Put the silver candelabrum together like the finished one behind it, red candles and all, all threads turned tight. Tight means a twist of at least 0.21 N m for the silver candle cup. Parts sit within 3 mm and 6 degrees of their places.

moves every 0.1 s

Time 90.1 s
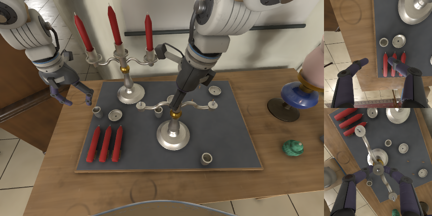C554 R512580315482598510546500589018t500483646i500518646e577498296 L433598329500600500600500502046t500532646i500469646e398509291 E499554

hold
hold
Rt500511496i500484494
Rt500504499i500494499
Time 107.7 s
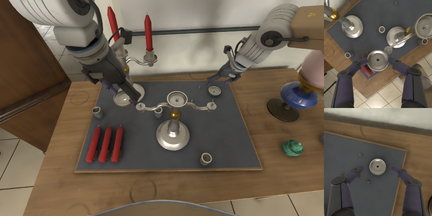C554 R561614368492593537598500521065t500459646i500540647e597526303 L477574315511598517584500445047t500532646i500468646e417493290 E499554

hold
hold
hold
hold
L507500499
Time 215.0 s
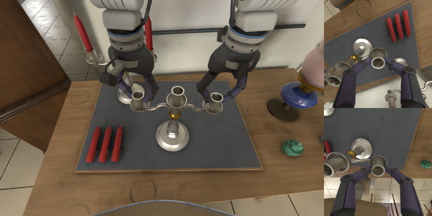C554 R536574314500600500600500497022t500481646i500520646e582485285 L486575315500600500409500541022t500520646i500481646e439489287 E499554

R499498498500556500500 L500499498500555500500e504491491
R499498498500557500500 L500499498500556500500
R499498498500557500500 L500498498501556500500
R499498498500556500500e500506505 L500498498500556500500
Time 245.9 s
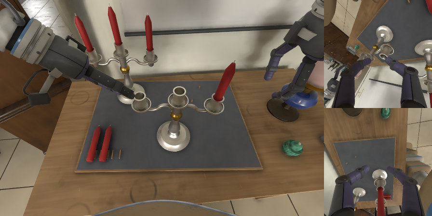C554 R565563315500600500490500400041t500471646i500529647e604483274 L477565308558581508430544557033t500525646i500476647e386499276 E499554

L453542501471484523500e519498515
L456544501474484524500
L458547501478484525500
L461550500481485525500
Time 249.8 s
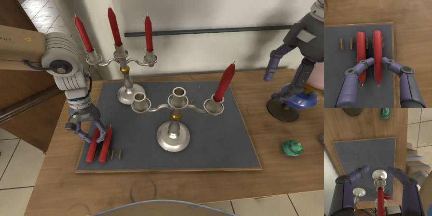C554 R565563314500600500490500400041t500471646i500529647e604484273 L441624308500594466400500499014t500516646i500485647e407526301 E499554

L500457499501504494500
L501445499503507489500
L504438498506511483500e470466473
L508438498508515478500e468471469
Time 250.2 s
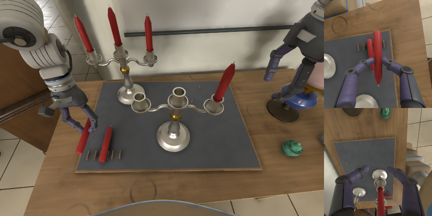C554 R565563314500600500490500400041t500471646i500529647e603483273 L442602308512595471402515509014t500516646i500485647e397513293 E499554

L513438499511518475500e468480468
L518438500514519473500e468488468
L524443500517520472500e471496471
L530447501520520472500e474503475
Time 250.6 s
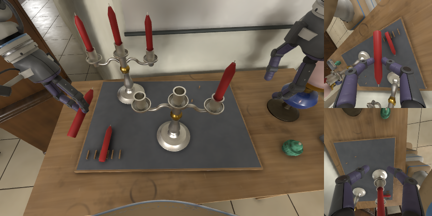C554 R565563314500600500490500400041t500471646i500529647e604483273 L451575309542589483421545542014t500516646i500485647e383507278 E499554

L536452501524519473500e479509481
L543455501527518473500e481514486
L548463502528516475500e489514495
L553470503530514476500e496514503
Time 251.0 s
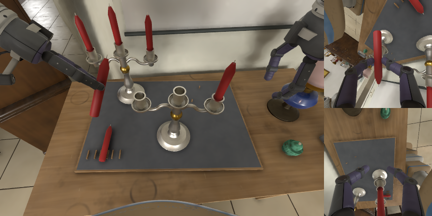C554 R565562315500600500490500400041t500471646i500529647e604483273 L469556310570571499455545578014t500516646i500485647e376510272 E499554

L558476503530511478500
L559481503529508481500
L558487503526506484500
L555492502522504487500
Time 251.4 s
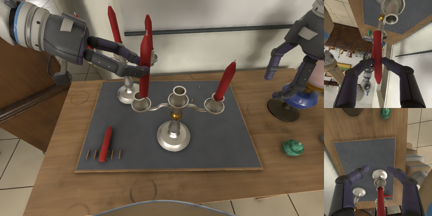C554 R565562315500600500490500400041t500471646i500529647e603483273 L494547313587547513477516596014t500516646i500485647e381514280 E499554

L544497501516502490500e524507526
L530499501510500494500
L519500500506499496500
L512499500
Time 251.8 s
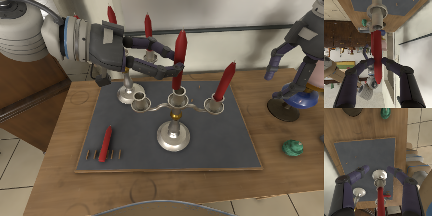C554 R565562314500600500490500400041t500471646i500529647e603483273 L508546313592535519480501598014t500516646i500485647e389516289 E499554

L506500500501500499500
hold
hold
hold
hold
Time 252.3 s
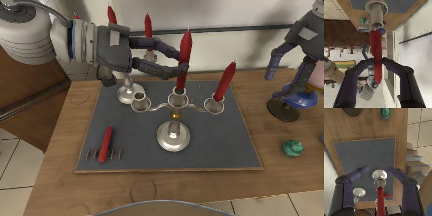C554 R565562314500600500490500400041t500471646i500529647e603483273 L510546314592534519480500598014t500516646i500485647e390516290 E499554

hold
hold
L499503499
L499508499499500500500
L499507499
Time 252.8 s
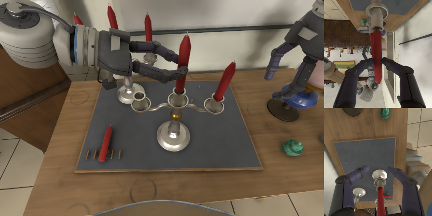C554 R565562314500600500490500400041t500471646i500529647e603483273 L509549314592535519480501598014t500516646i500485647e390518290 E499554

L500503499
L500503499
L500504499
L500505499
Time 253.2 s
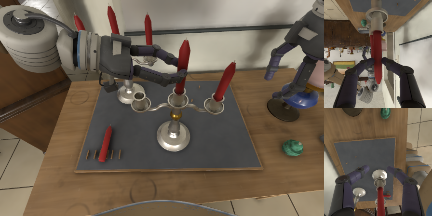C554 R565562314500600500490500400041t500471646i500529647e603483273 L509551314592534519480501598014t500516646i500485647e390519291 E499554

L499507499
L499509498
L500510498
L500508499
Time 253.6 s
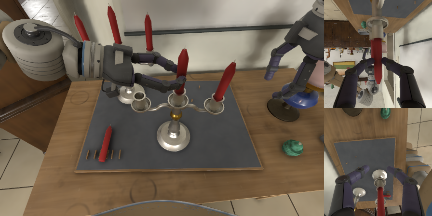C554 R565562314500600500490500400041t500471646i500529647e603483273 L509555314592535519480501598014t500516646i500485647e390522291 E499554

L500505499
L500502499
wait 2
Lt500492497i500513495
Lt500497499i500504499
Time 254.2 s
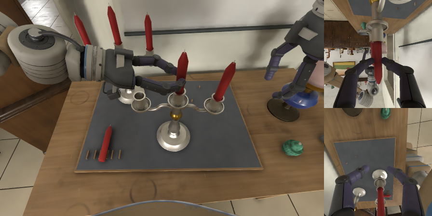C554 R565562314500600500490500400041t500471646i500529647e603483273 L509556314592535519480501598014t500516646i500485647e390524292 E499554

Lt500501500i500499500
Lt500503500i500497500
Lt500505500i500495500
Lt500509500i500491500
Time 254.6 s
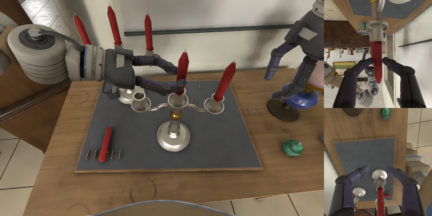C554 R565562314500600500490500400041t500471646i500529647e603483273 L509556314592534519480501598021t500519646i500482647e390524292 E499554

Lt500506500i500493500
Li500496500
hold
hold
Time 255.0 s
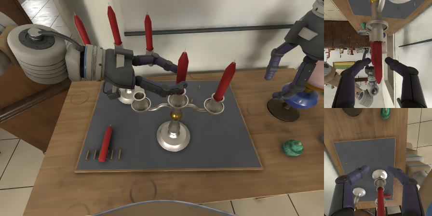C554 R565562314500600500490500400041t500471646i500529647e603483273 L509556314592534519480501598033t500525646i500475647e390524292 E499554

L498499498
L488499496
L475499494498500501500
L459498493488499506500e473488473
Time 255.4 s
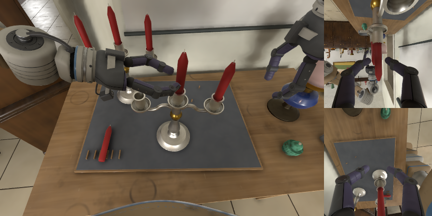C554 R565562314500600500490500400041t500471646i500529647e603483273 L504556313592535519479502598033t500525646i500475647e385524288 E499554

L447498493478497511500
L447505494472494515500
L451514496468492519500
L459528498464489524500
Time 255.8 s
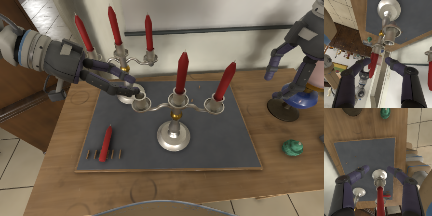C554 R565562315500600500490500400041t500471646i500529647e604483274 L482560310581558508468533589033t500525646i500475647e376517276 E499554

L465540498462484528500e521480515
L470547498463480532500e532478524
L473549498467478534500
L475552498471476536500
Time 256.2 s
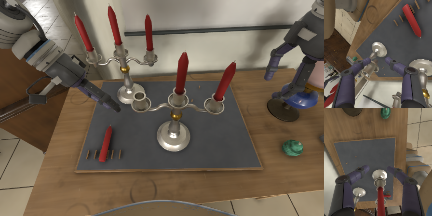C554 R565563315500600500490500400041t500471646i500529647e603483273 L467580309550585486429550550033t500525646i500475647e387510284 E499554

L476553498475475537500
L477554498481476535500
L479552498487479532500
L483543498492485524500
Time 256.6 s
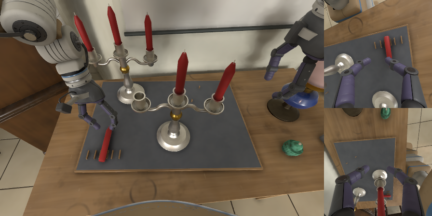C554 R565563314500600500490500400041t500471646i500529647e603483273 L456604308513594469402516509033t500525646i500475647e407514298 E499554

L488529498497491515500e525513512
L492518498499495509500
L495511499500497505500
L497505499500499502500
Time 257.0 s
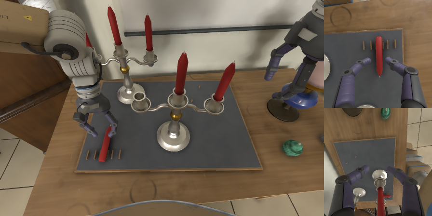C554 R565563314500600500490500400041t500471646i500529647e603483273 L452613308501594466400500499033t500525646i500475647e414519302 E499554

hold
hold
hold
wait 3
L500507499500501500500t500498500i500503499
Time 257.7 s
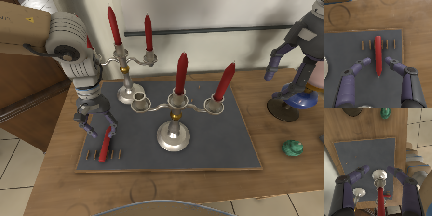C554 R565563314500600500490500400041t500471646i500529647e603483273 L452614308500594466400500499033t500525646i500475647e414519302 E499554

L499516499t500495499i500509498
L499520499500501500500t500499500i500503499
L499520499t500495499i500508498
L500516499t500499500i500501500
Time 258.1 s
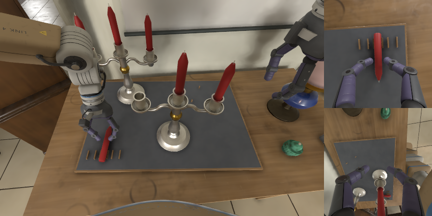C554 R565563314500600500490500400041t500471646i500529647e603483273 L452622308500594465400500500024t500522646i500481645e416525303 E499554

L500510499t500494498i500507498
L500504499t500501501i500497502
hold
Li500495502
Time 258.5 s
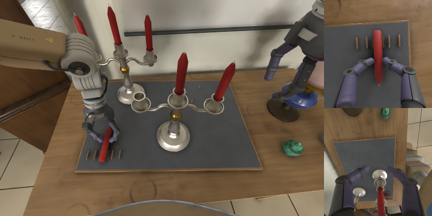C554 R565563314500600500490500400041t500471646i500529647e603483273 L452625308500594466400500500022t500520646i500482646e417527304 E499554

hold
Lt500495500i500505500
hold
Lt500495500
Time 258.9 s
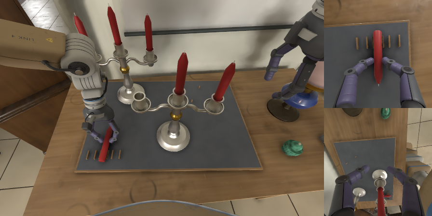C554 R565563314500600500490500400041t500471646i500529647e603483273 L452625308500594466400500500017t500517647i500483647e416527304 E499554

Lt500499500i500501500
Lt500495498i500507497
Lt500491496i500513494
L499497499500501500500t500488495i500517493
L500487499500502499500
